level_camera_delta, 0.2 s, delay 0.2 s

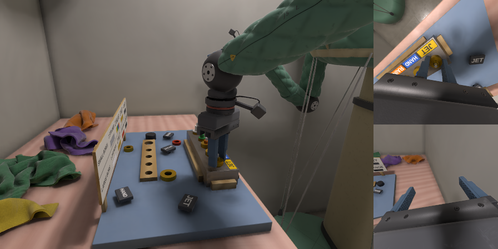R 115 22 1061, -91 37 18, 5 -34 94, 110. L 78 240 467, 0 100 1, -65 1 -76, 29. Camera 322, 0 31 95, 100 -1 0

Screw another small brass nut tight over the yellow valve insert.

R500500500 L500500501499438500515
